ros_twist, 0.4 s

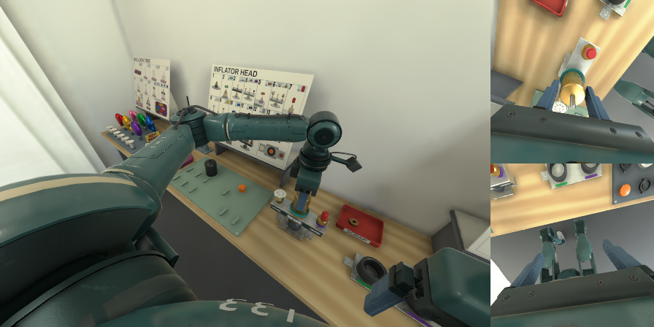R 243 -99 215, 0 0 -100, 0 -100 0, 110. L 438 115 128, 0 -1 -100, -98 -22 0, 49. Base. Camera 98 53 480, 63 49 -60, 61 -79 0

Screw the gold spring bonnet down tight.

right_twist: {linear: {x: 0.000, y: 0.000, z: 0.000}, angular: {x: 0.00, y: 0.00, z: 0.00}}
right_gripper: {position: 0.110}
left_twist: {linear: {x: 0.000, y: 0.000, z: 0.001}, angular: {x: 0.01, y: -0.01, z: 2.03}}
left_gripper: {position: 0.049}
cmd_vel: {linear: {x: 0.000, y: 0.000}, angular: {z: 0.000}}
